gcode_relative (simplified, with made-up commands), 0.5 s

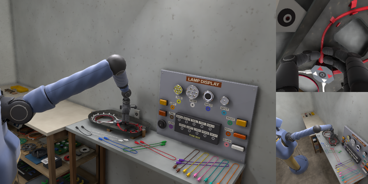R 549 -884 41, 13 -4 -99, -96 23 -14, 6, tips 0 -16 159, 15 10 160, -15 14 160. Base. Camera -1272 -596 832, 94 -19 -28, -19 -98 4

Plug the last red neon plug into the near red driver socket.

G91 G1 X1.8 Y6.1 Z0.1 A0.0 B0.0 C0.0 S0.0
